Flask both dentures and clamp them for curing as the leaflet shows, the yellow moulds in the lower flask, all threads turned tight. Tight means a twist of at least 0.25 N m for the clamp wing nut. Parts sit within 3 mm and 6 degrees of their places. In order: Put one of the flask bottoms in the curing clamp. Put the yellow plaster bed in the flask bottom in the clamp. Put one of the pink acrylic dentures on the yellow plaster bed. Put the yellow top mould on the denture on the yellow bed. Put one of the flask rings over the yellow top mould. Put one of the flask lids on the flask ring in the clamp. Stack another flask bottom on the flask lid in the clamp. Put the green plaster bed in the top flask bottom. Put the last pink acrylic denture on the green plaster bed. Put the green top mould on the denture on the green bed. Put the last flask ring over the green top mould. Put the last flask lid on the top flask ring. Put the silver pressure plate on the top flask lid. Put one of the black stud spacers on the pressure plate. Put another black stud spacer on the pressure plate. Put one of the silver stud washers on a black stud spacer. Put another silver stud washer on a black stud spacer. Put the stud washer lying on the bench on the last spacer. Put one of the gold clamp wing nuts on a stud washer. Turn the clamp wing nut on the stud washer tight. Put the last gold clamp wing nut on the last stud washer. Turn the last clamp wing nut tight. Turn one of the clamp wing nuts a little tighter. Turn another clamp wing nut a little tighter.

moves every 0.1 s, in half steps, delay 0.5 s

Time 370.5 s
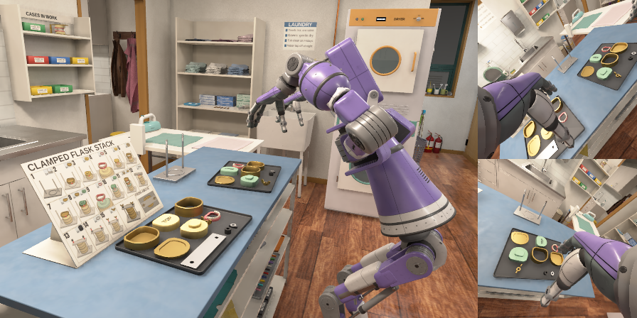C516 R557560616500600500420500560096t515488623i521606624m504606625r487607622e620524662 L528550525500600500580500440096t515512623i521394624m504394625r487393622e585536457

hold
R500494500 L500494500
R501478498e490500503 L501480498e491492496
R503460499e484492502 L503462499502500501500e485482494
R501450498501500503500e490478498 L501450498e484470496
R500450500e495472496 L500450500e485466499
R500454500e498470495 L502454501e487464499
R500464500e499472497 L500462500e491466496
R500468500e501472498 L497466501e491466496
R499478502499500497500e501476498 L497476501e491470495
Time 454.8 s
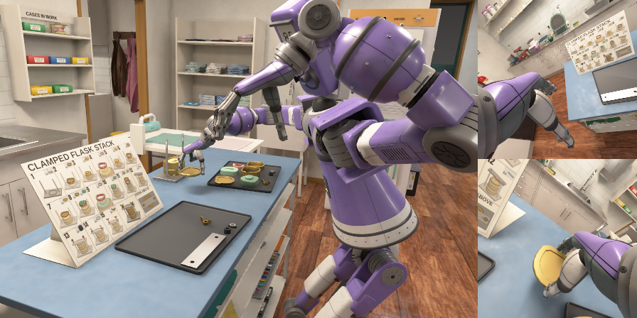C516 R456608587500600500406500534084t516500625i524598626m506598625r489543556e542552621 L510532407500600500600500500096t515512623i521394624m504394625r487393622e592523380

R438494583
R422496569499500502500
R415498559
R424504548
R440510535e432506459
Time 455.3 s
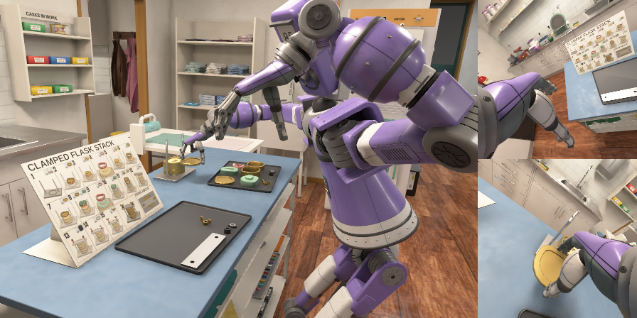C516 R450607615501600500406500533084t516500625i524598626m506598625r489543556e547550623 L510532407500600500600500500096t515512623i521394624m504394625r487393622e592523381

R467506519
hold
R500496496
R500496496
R499498497
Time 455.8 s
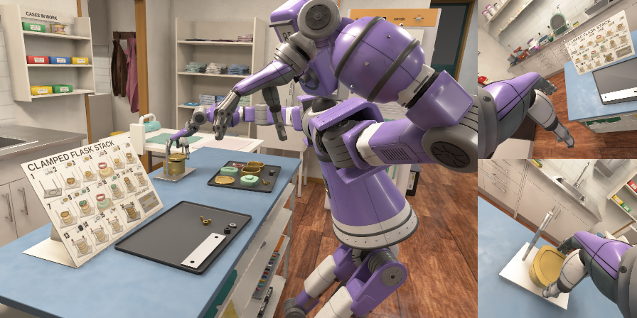C516 R430609631500600499406501533084t516500625i524598626m506598625r489543556e527553614 L510532407500600500600500500096t515512623i521394624m504394625r487393622e592523381

R501508496499496502500
R503516497497494503500
R504510500
hold
hold
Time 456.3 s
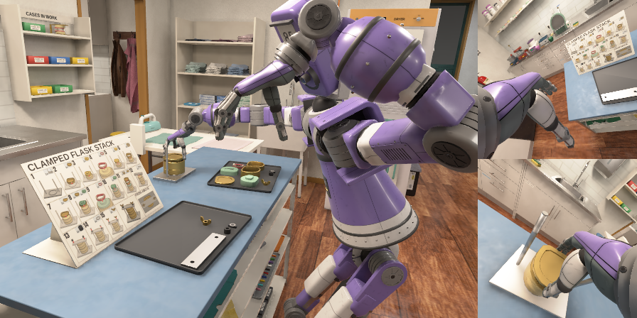C516 R429609632500600500406500533084t516500625i524598626m506598625r489543556e526553612 L510532407500600500600500500096t515512623i521394624m504394625r487393622e592523381

hold
R501502498t500517501i499491502m500491501
Rt500499500i500499500m500499500
Ri500501500m500501500
R500502500t500499500i500501500m500501500
Rt500499500m500502500
Rt500498500i500501500m500503500
Rt500494500i500503500m500504500r500498504
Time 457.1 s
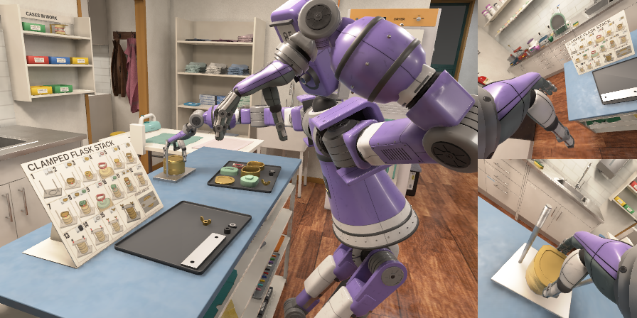C516 R430612631499600498405499531085t516499625i524599626m506599625r489543556e526555613 L510532407500600500600500500096t515512623i521394624m504394625r487393622e592523380

Ri500504499m500502500r500499505
Ri500502500r501499505
Ri500499500r501499506
hold
Rr500499504
R503482499
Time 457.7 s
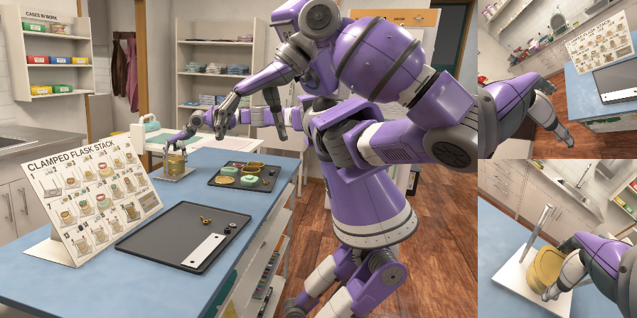C516 R429612631499600498405499531096t515492624i524604625m506604625r489542559e526555613 L510532407500600500600500500096t515512623i521394624m504394625r487393622e592523380

R505454498
R527440491
R560448478
R586454471
R594460468
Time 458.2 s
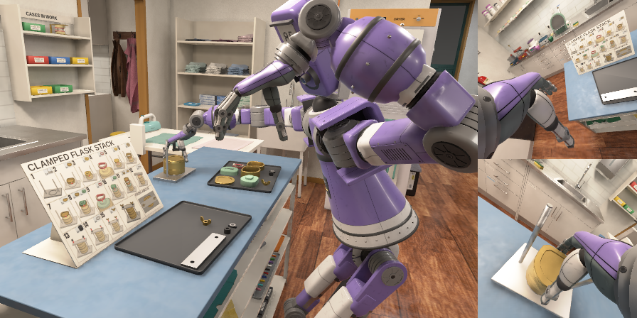C516 R430610631499600498405499531096t515491624i524603625m506603625r490540565e527554613 L510532407500600500600500500096t515512623i521394624m504394625r487393622e592523380

R592462467
R579468473
R557476479
R525492490
hold
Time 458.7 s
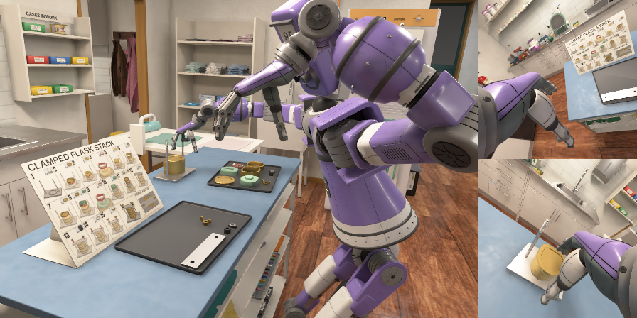C516 R447596626498600499405498531096t515491624i524603625m506603625r490540566e546548623 L510532407500600500600500500096t515512623i521394624m504394625r487393622e592523380

hold
hold
B500499499
B499495496
B498489492
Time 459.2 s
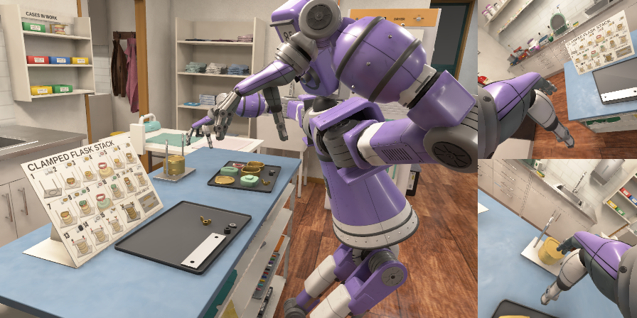C516 R459591621498600499405499531096t515491624i524603625m506603625r490540566e557546626 L510532407500600500600500500096t515512623i521394624m504394625r487393622e592523380

B497483488
B495478484
B494474481
B494471478
B493468476
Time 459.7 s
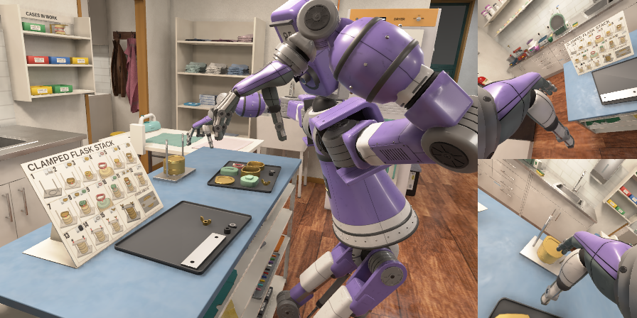C516 R460591624499600499405499532096t515491624i524603625m506603625r490540566e559546628 L509532409500600500600500499096t515512623i521394624m504394625r487393622e591523383

B492466474
B492466473
B492465473
B493465474
B493468476
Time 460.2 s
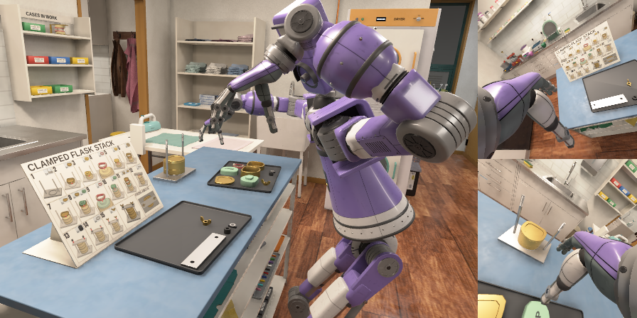C516 R474591649499600499408499539096t515491624i524603625m506603625r490540566e572546645 L506532430500600500600500491096t515512623i521394624m504394625r487393622e586523397

B494471478
B495474480
B495478483
B496484487
B498489492
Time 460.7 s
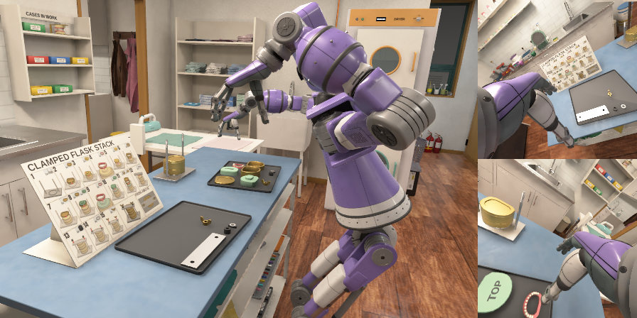C516 R494592678498600498412499548096t515491624i524603625m506603625r490540566e592546664 L504532458500600500598500481096t515512623i521394624m504394625r487393622e580523416

B499494496
B500497498
B500495496
B500490492
B501483488
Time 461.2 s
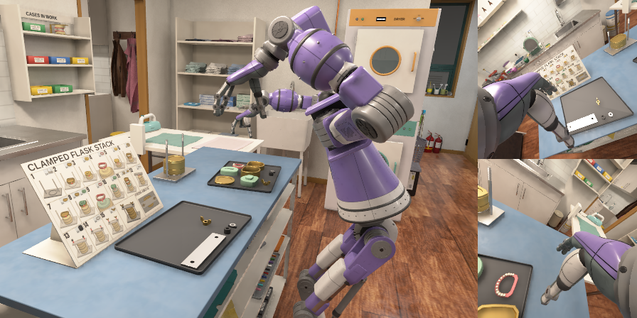C516 R507592694498600498415499553096t515491624i524603625m506603625r490540566e604546674 L505531474500600500597500475096t515512623i521394624m504394625r487393622e577523428

B501478484
B501473480
B501470478
B501467476
B501466474
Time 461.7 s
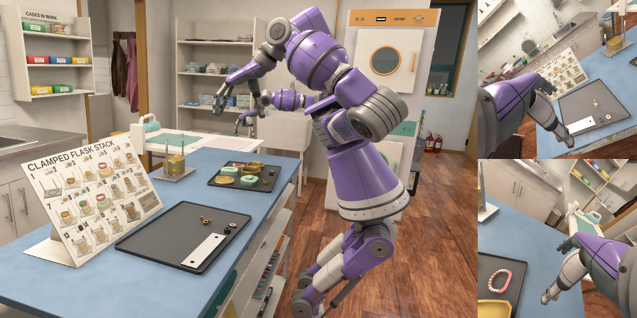C516 R512591700498600499417499555096t515491624i524603625m506603625r490540566e608546679 L504532480500600500596500473096t515512623i521394624m504394625r487393622e576523433

B501464473
B501464474
B501466474
B501468476
B501470477
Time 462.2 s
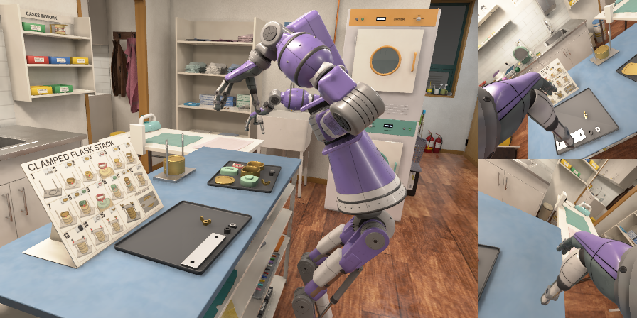C516 R529591724498600499422499562096t515491624i524603625m506603625r490540566e623546694 L502532505500600500594500465096t515512623i521394624m504394625r487393622e570523452

B501474480
B500478484
B500482487
B501487491
B501493494
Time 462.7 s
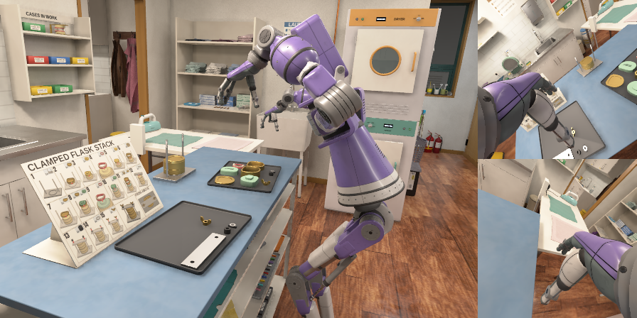C516 R551591748498600499428499569096t515491624i524603625m506603625r490540566e642546709 L503532533500600500590500456096t515512623i521394624m504394625r487393622e565523473

hold
hold
hold
hold
hold
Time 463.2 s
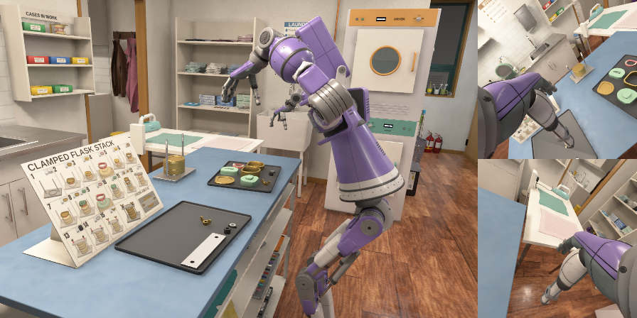C516 R563592759498600499431499573096t515491624i524603625m506603625r490540566e651546715 L505532546500600500588500452096t515512623i521394624m504394625r487393622e564523483

hold
hold
hold
Lr500501500
Li501500500m501500500r500518501
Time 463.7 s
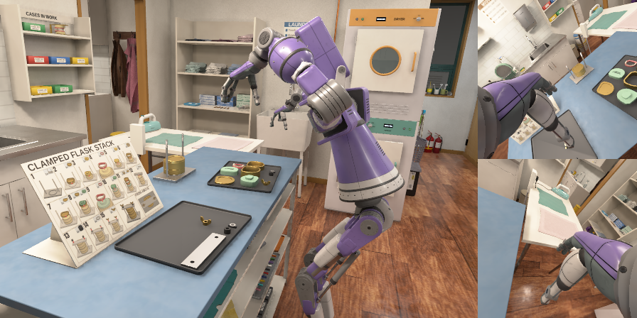C516 R563592759498600499431499573096t515491624i524603625m506603625r490540566e651546715 L505532546500600500588500452096t515512623i521394624m504394625r487393622e564523483

Li502500500r501547490
Li502500500m502500500r502563461
Lr502544450
Lr502518457
Lr501502479
hold
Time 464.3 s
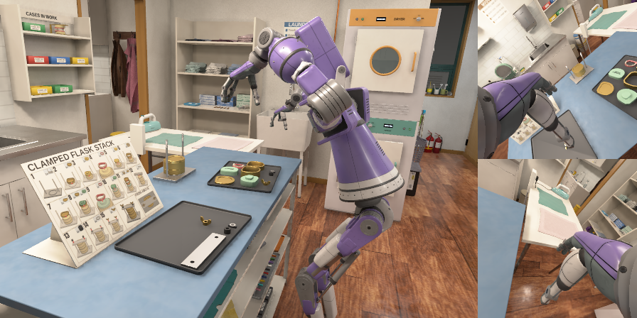C516 R563592759498600499431499573096t515491624i524603625m506603625r490540566e651546715 L505532546500600500588500452096t515512623i522395624m504394625r488404623e564523483

hold
B500496500
B501488501
B501479501
B501475501
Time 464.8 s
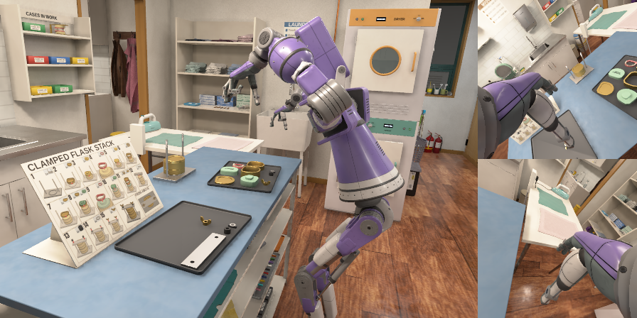C516 R563591759498600499431499573096t515491624i524603625m506603625r490540566e651546715 L505532546500600500588500452096t515512623i523394624m506394625r490460567e564523483

B502475501
B502480501
B501487500
hold
hold
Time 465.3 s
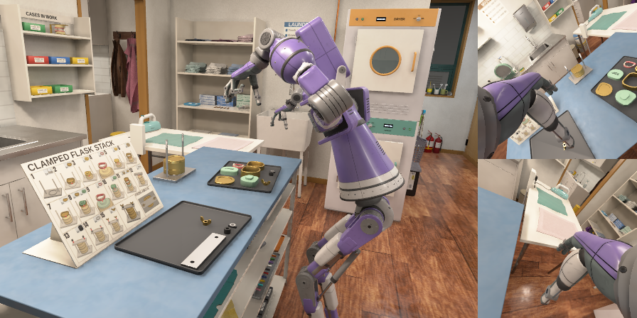C516 R565591764498600499431499572096t515491624i524603625m506603625r490540566e654546722 L507532551500600500588500452096t515512623i523394624m506394625r490460566e568523490

hold
hold
hold
hold
hold
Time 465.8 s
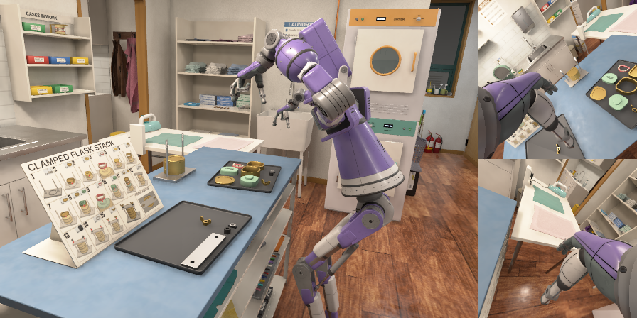C516 R568592771498600499431499572096t515491624i524603625m506603625r490540566e657546728 L511532559500600500588500452096t515512623i523394624m506394625r490460566e570523496

hold
Le489508500
Le466530500
Le447544503
Le441548507
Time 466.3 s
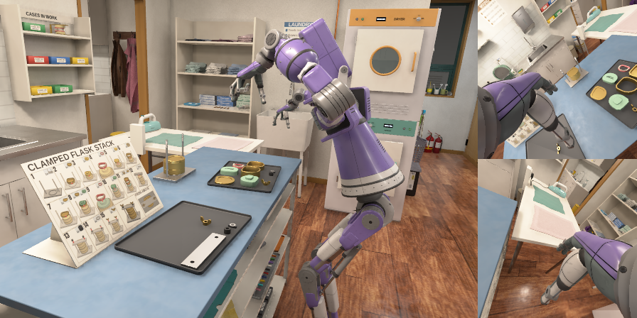C516 R568592771498600499431499572096t515491624i524603625m506603625r490540566e656546728 L511532558500600500588500452096t515512623i523394624m506394625r490460566e570523495

Le444544511
Le452534514
Le461526513
Le470520510
Le477514508
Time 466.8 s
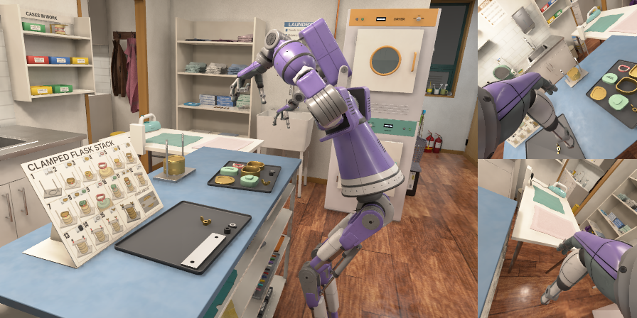C516 R568592771498600499431499572096t515491624i524603625m506603625r490540566e656546728 L511532558500600500588500452096t515512623i523394624m506394625r490460566e561531496

hold
Le485508505
hold
Le490504503
hold
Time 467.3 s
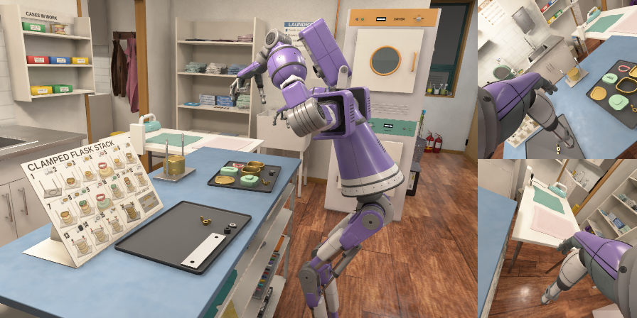C516 R568591771498600499431499572096t515491624i524603625m506603625r490540566e656546728 L511532558500600500588500452096t515512623i523394624m506394625r490460566e551538499

Le492504503
hold
hold
Le501498498
L501508513i500503501e496498499
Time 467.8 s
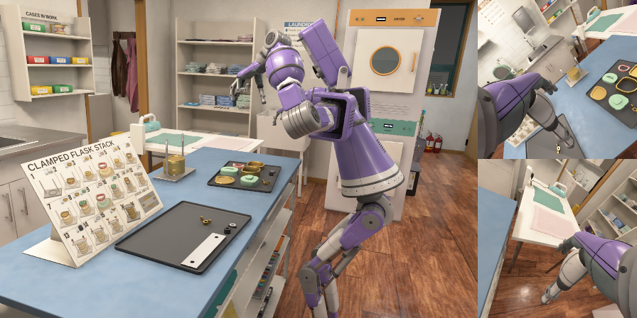C516 R568592771498600499431499572096t515491624i524603625m506603625r490540566e656546728 L511532558500600500588500452096t515512623i523394624m506394625r490460566e549540500

L506524541500498500500t500493502i500507502m500504500r500500499e487500506
L509538566500494500500t500498501i501503501m500502500e479496509
L512546580500494500500t500495502i500503501m500503501e472490517
L513548589500494500500t499500500i500498500m500501500e465486525
L514552591500494500500t499500500r500500501e457484535
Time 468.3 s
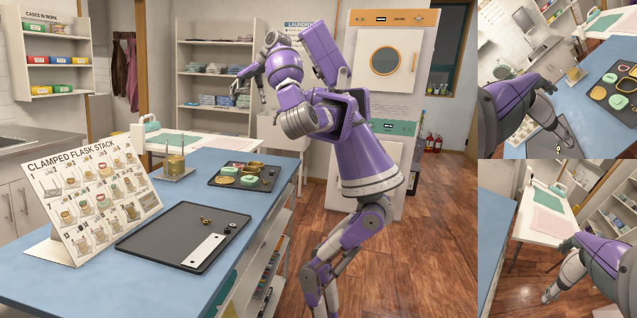C516 R568591771498600499431499572096t515491624i524603625m506603625r490540566e657546728 L511532558500600500588500452096t515512623i523394624m506394625r490460566e548540501

Re499500502 L513550589502494501500t500501500e458472535
L513552589502494501500e457466545
L514552587500494500500e446470556
L514554587501494498500
L512554586503494499500
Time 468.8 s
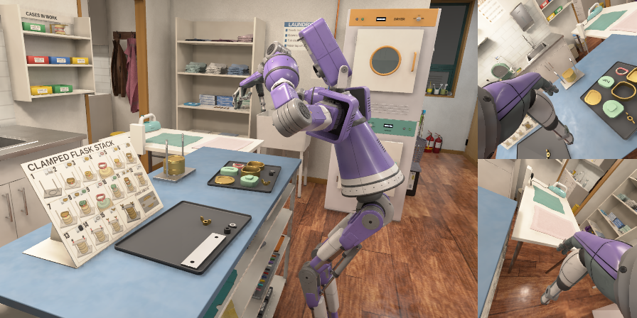C516 R568591771498600499431499572096t515491624i524603625m506603625r490540566e657545728 L513543578500600499590500457095t515508624i523398626m506397626r490460566e539537507

L512560586502494501500
L513558582500494500500
L513560582500494500500
L511562582502494501500e459502600
L512564580502494501500
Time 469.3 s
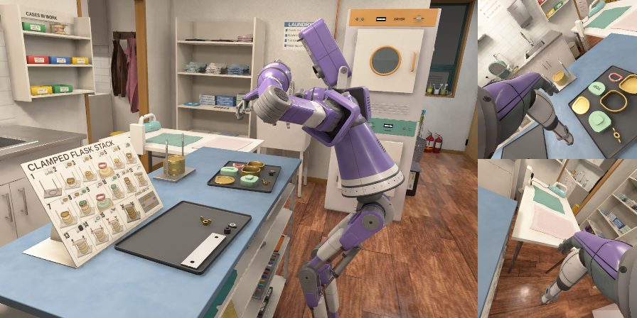C516 R568591771498600499431499572096t515491624i524603625m506603625r490540566e656546728 L517558603500600500593500462095t515508624i523399626m506397625r490460566e523529524

L512566580502494501500
L513568578500496500500
L512566575500496500500
L511568577502494501500e496530593
L511568577502494501500
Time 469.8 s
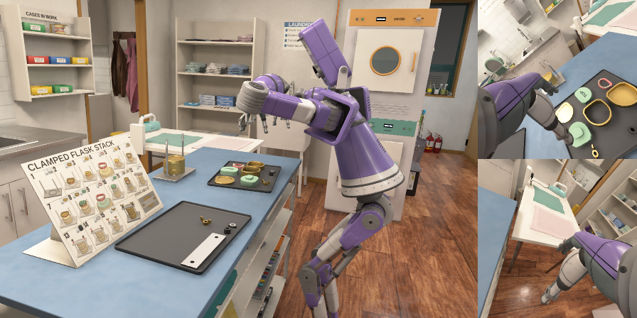C516 R568591771498600499431499572096t515491624i524603625m506603625r490540566e656546728 L520575625500600500595500468095t515508624i523399626m506397625r490460566e511529552

L512566575502494501500
L512570575500494500500
L509568572500494500500
L509570561502496501500e519540561
L506568541502498501500e516542541
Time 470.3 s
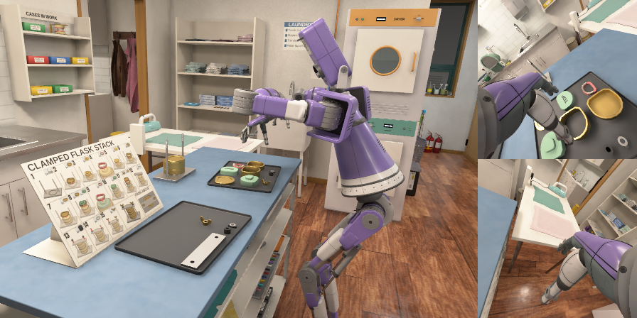C516 R568591771498600499431499572096t515491624i524603625m506603625r490540566e656546728 L523593647500600500596500473095t515508624i523399626m506397625r490460566e508538579

L502554522502498501500e510544519
L499528508
hold
hold
hold
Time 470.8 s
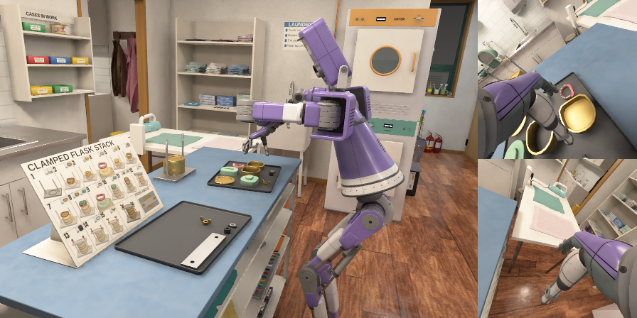C516 R568592771498600499431499572096t515491624i524603625m506603625r490540566e656546728 L526613666500600499597500477095t515508624i523399626m506397625r490460566e513551598

L502518501t500499500i500497499m500501500
L502536501t500494502i500499500m500503501r500500499
L500538500501500498500t500499500m500501500
L500528500t500501500
L500516500500500500500
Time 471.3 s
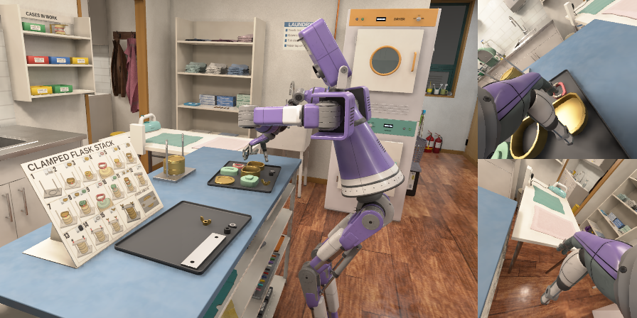C516 R568591771498600499431499572096t515491624i524603625m506603625r490540566e656546728 L526618668500600500598500478095t515508624i523399626m506397625r490460566e513554599

Lr500500501
hold
hold
Lt500496500i500503500m500505500
hold
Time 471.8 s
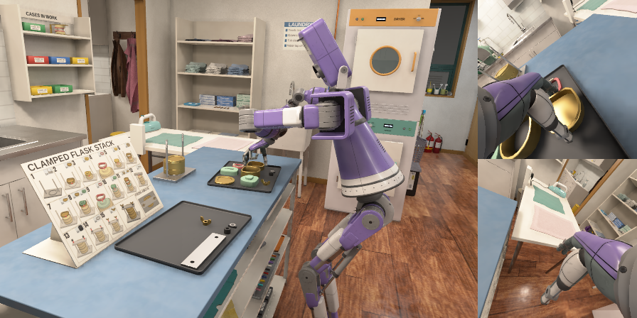C516 R568591771498600499431499572096t515491624i524603625m506603625r490540566e656546728 L526626668500600500598500478093t515507625i523399626m506399625r490460566e514559599

Lt500496500i500503500m500505500
Lt500496501i500501500r500500499
Lt500483502i500507501m500509500r500500497
Lt501470502i500513503m500515500
Lt501467501i499515503m500517500r500500497
Lt501467500i499516502m500518499r500500497
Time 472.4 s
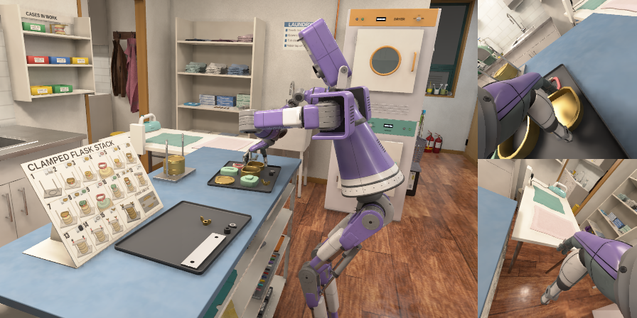C516 R568592771498600499431499572096t515491624i524603625m506603625r490540566e656546728 L526626668500600500598500478089t515505624i523401626m506402625r490460566e514559599

Lr500500497
Lr500500497
Lr500500497
Lt499489499i498505500m498513499
Li498513502m498513500
Lt499488500
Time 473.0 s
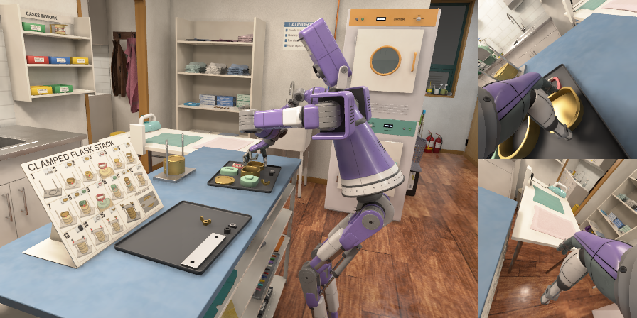C516 R568591771498600499431499572096t515491624i524603625m506603625r490540566e656546728 L526626668500600500598500478085t515502625i523402626m506403626r490460562e514559599

Li500511502m499511500
Lt499486500i500510501
Li499509501
hold
hold
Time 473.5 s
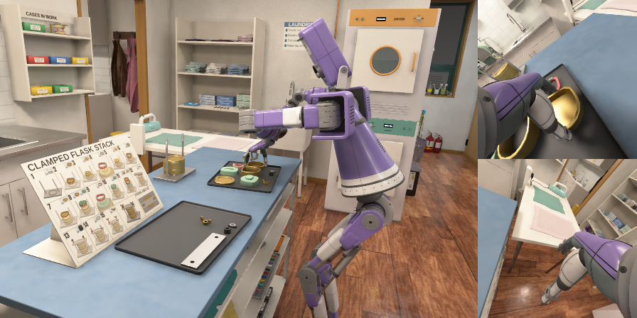C516 R568592771498600499431499572096t515491624i524603625m506603625r490540566e656546728 L526626668500600500598500478085t515505624i522404626m504405625r490460559e514559599

hold
hold
Lt500485502i502501501m503505500r500500506
Lt500473500i502508501m502511499r500500504
Lt501462498i501515501m502517498r500499500
Lm500518498r500500497
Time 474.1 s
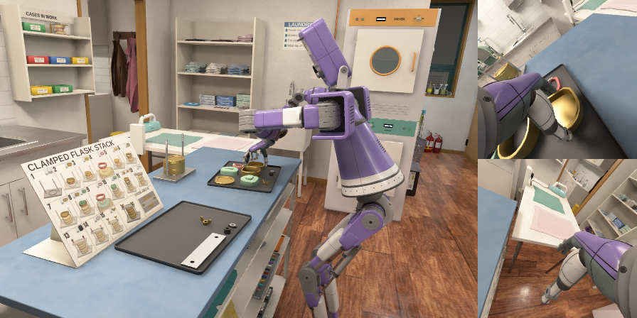C516 R568591771498600499431499572096t515491624i524603625m506603625r490540566e656546728 L526626668500600500598500478085t516504624i521404626m503405626r490460558e514559599

Lm500519498r500500497
Lt502464498m500519499r500499497
L500492500
L500466500
L494438498i499516502r500499498e492462493
L473430485e483452472
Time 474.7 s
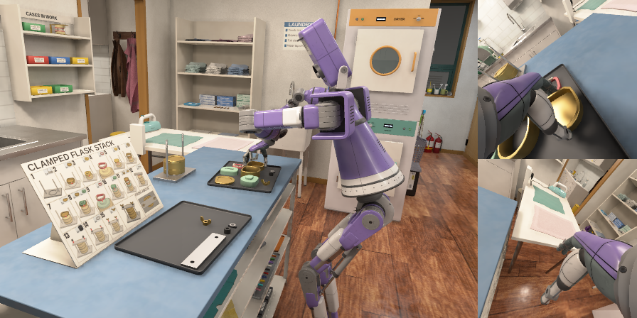C516 R568591771498600499431499572096t515491624i524603625m506603625r490540566e656546728 L526626668500600500598500478084t516502624i523403626m506403625r490460560e514559599

L449440470500502500500e477458448
L427458455500504500500e475468426
L413470447500504500500e477474414
L412480445500506500500e483480412
L411480446e489482417
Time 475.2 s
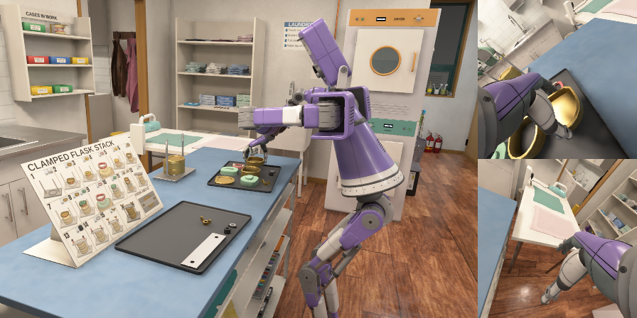C516 R568591771498600499431499572096t515491624i524603625m506603625r490540566e657546728 L524616667500600500598500478084t516502624i523403626m506403625r490458556e512553596

L411478446499504502500t502465498r500499500e495484419
L411480446499504502500e500486427
L409480446500504500500e503486431
L411478448500504500500e506488436
L411480448500504500500e507492443
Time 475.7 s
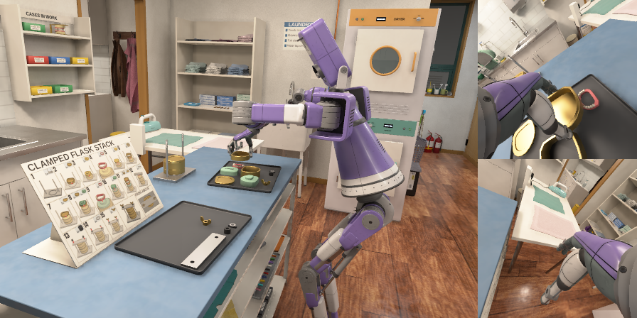C516 R568592771498600499431499572096t515491624i524603625m506603625r490540566e656546728 L502609653501600500597499474084t516502624i523403626m506403625r490458556e507546574

L410480450501504503500e508492458
L408482456501504503500e506494468
L402484464499504502500e502496488
L401490479500502500500e498500512
L396488492e494500532
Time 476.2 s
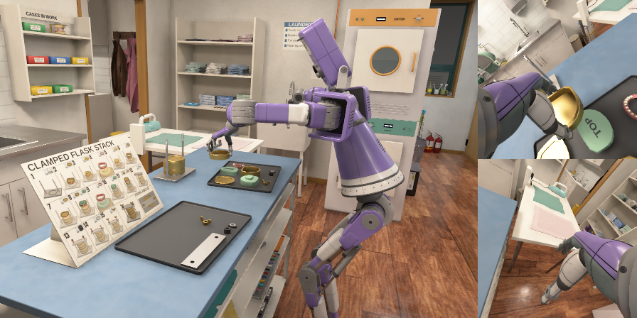C516 R568592771498600499431499572096t515491624i524603625m506603625r490540566e656546728 L477605638501600500595499470084t517502624i523403626m506403625r490457556e508544556

L397496499e491508552
L400498509e493512568
L412504511e495516575
L436512510e497520569
L466508506e498514544
